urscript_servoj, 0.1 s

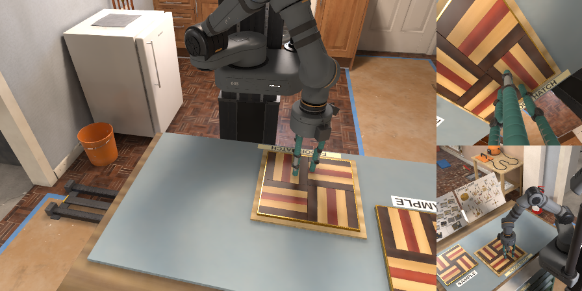R joints 44 -101 41 105 -10 39 50, 377 205 40, 0 0 -100, -4 -100 0, 46. Torso joints 822. Base. Camera 1062 117 667, -75 -17 -64, -19 98 -4
servoj([0.7628, -1.7627, 0.7234, 1.8368, -0.1821, 0.6748, 0.8725])
rq_move(162)
set_torso([0.822])
set_base([0.000, 0.000, 0.0000])

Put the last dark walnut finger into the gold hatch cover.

servoj([0.7566, -1.7569, 0.7073, 1.8364, -0.1879, 0.6935, 0.8679])
set_base([0.000, 0.000, 0.0002])
